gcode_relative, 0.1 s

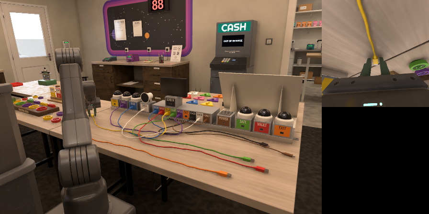R 555 544 16, 30 39 -87, -79 61 0, 23. Base. Camera -304 -561 453, 80 53 -29, 55 -84 -3

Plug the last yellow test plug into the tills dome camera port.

G91 G1 X0.0 Y0.0 Z0.0 A0.0 B0.0 C0.0 S0.0
